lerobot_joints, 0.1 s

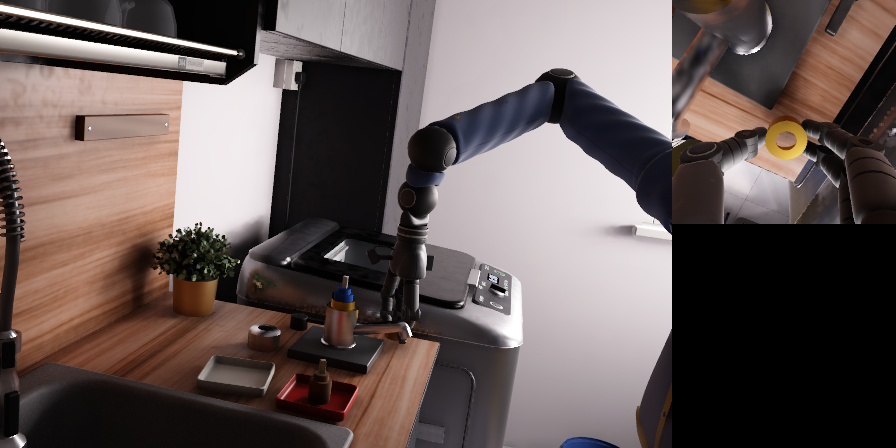R joints 129 57 -133 129 -70 10 -139, 583 -359 38, 1 0 -100, 42 -91 0, 40, tips 0 -31 176, 15 31 178, -15 32 178. Torso joints 637. Camera 400 975 490, 24 -95 -19, -96 -26 11
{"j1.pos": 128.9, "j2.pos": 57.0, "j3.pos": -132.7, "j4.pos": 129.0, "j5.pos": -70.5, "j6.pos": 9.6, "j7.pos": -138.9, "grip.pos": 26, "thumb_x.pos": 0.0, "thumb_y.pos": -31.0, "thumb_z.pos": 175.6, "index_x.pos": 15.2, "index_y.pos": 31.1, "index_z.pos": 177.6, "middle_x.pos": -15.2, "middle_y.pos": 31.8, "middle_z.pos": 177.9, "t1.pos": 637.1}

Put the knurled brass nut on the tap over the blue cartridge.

{"j1.pos": 132.0, "j2.pos": 55.6, "j3.pos": -130.5, "j4.pos": 128.2, "j5.pos": -72.7, "j6.pos": 14.4, "j7.pos": -142.7, "grip.pos": 16, "thumb_x.pos": 0.0, "thumb_y.pos": 1.6, "thumb_z.pos": 161.8, "index_x.pos": 15.2, "index_y.pos": 4.2, "index_z.pos": 168.7, "middle_x.pos": -15.2, "middle_y.pos": 3.9, "middle_z.pos": 168.0, "t1.pos": 637.0}
